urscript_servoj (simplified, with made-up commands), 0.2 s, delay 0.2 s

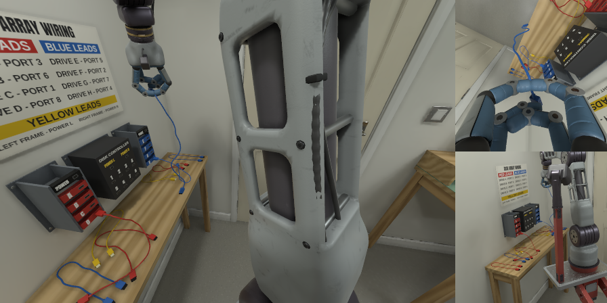R joints 2 10 81 -7 70 -70, 845 -43 1309, 32 -12 -94, 34 94 0, 0, tips 18 -4 131, 18 5 131, -18 -22 98, -18 9 124. Torso joints 419. Base. Camera 276 132 1414, 65 -56 -51, -65 -76 0
servoj([0.0285, 0.1664, 1.4178, -0.1141, 1.2266, -1.2299])
rq_move(255)
set_thumb([0.018, -0.004, 0.131])
set_index([0.018, 0.005, 0.131])
set_middle([-0.018, -0.022, 0.098])
set_ring([-0.018, 0.009, 0.124])
set_torso([0.419])
set_base([0.000, 0.000, 0.0000])

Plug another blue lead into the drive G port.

servoj([-0.1107, 0.1885, 1.3851, -0.3051, 1.3919, -0.5042])
set_thumb([0.018, 0.023, 0.105])
set_index([0.018, -0.034, 0.089])
set_middle([-0.018, -0.014, 0.125])
set_ring([-0.018, 0.027, 0.101])
set_base([0.000, 0.000, -0.0003])
